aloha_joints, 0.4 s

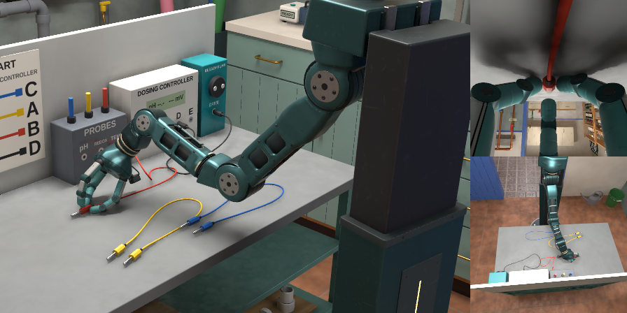R joints -17 32 80 17 -75 -129, 560 291 20, -14 72 -68, -92 17 36, 20, tips 0 -17 152, 16 9 152, -17 10 152. Torso joints 619. Base. Camera -918 1075 849, 71 -59 -39, -62 -78 4
[-0.299, 0.566, 1.398, 0.292, -1.308, -2.243, 0.14, 0.000, -0.017, 0.152, 0.016, 0.009, 0.152, -0.017, 0.010, 0.152, 0.619, 0.000, 0.000, 0.000]

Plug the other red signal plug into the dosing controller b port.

[-0.299, 0.570, 1.411, 0.292, -1.331, -2.234, 0.00, 0.000, -0.009, 0.148, 0.004, 0.002, 0.147, -0.004, 0.003, 0.146, 0.619, 0.000, 0.000, 0.000]
